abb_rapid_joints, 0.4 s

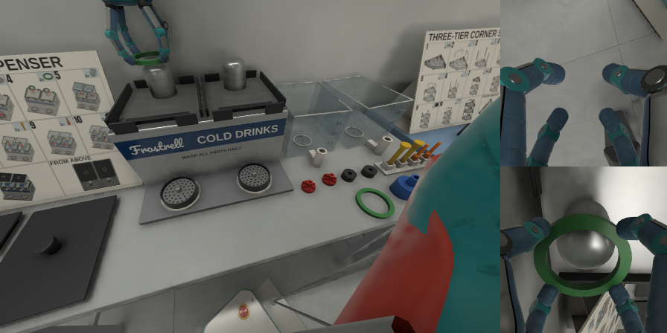R joints 88 27 -81 48 96 -84 -73, 602 -153 997, 0 0 -100, -35 94 -1, 73, tips 0 -43 123, 43 0 123, 0 43 123, -43 0 123. L joints 93 105 -121 135 -99 57 -45, 272 429 943, 1 0 -100, 0 -100 0, 45, tips 0 30 123, 29 0 123, 0 -29 123, -29 0 123. Torso joints 499. Base. Head -40 47. Camera 138 -51 1093, 52 -44 -73, -64 -77 0
T_ROB_R: MoveAbsJ [88.3,27.4,-80.8,48.2,95.6,-84.4,-73.2], vmax, fine, tool0;
T_ROB_R: g_MoveTo 72.7;
T_ROB_R: Set_thumb [0.0,-43.4,123.5];
T_ROB_R: Set_index [42.6,0.0,123.2];
T_ROB_R: Set_middle [0.0,42.6,123.2];
T_ROB_R: Set_ring [-43.5,0.0,123.1];
T_ROB_L: MoveAbsJ [92.7,105.4,-120.7,135.0,-98.7,57.1,-44.8], vmax, fine, tool0;
T_ROB_L: g_MoveTo 45.2;
T_ROB_L: Set_thumb [0.0,29.6,123.2];
T_ROB_L: Set_index [29.1,0.0,122.9];
T_ROB_L: Set_middle [0.0,-29.1,122.9];
T_ROB_L: Set_ring [-29.1,0.0,122.9];
Set_torso [499.3];
Set_base [0.0,0.0,0.0];
Set_head [-39.7,47.0];

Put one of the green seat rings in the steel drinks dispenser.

T_ROB_R: MoveAbsJ [87.0,27.6,-81.0,49.4,94.9,-83.2,-72.3], vmax, fine, tool0;
T_ROB_R: g_MoveTo 57.7;
T_ROB_R: Set_thumb [0.0,-33.6,122.4];
T_ROB_R: Set_index [28.6,1.0,121.2];
T_ROB_R: Set_middle [0.0,29.1,121.2];
T_ROB_R: Set_ring [-29.5,1.0,121.1];
T_ROB_L: g_MoveTo 46.1;
T_ROB_L: Set_index [29.7,0.0,122.6];
T_ROB_L: Set_middle [0.0,-29.6,122.6];
T_ROB_L: Set_ring [-29.6,0.0,122.6];
